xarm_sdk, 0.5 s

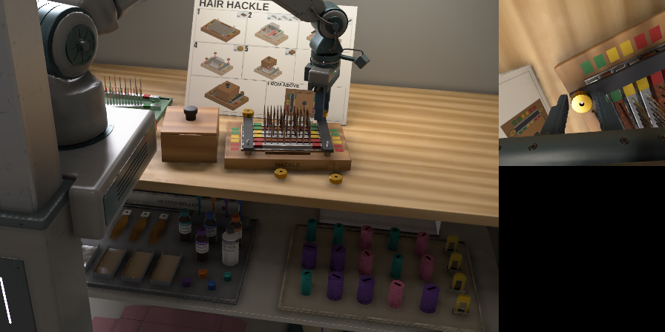R 540 -422 68, 0 0 -100, -98 21 0, 36. Base. Camera -883 -466 716, 86 13 -49, 16 -99 2
arm.set_servo_cartesian([540.0, -422.4, 68.1, -179.9, 0.0, -102.3])
arm.set_gripper_position(275)
base.move(0.0, 0.0, 0.0)

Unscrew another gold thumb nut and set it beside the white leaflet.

arm.set_servo_cartesian([539.9, -422.3, 68.0, -179.9, 0.0, -164.9])
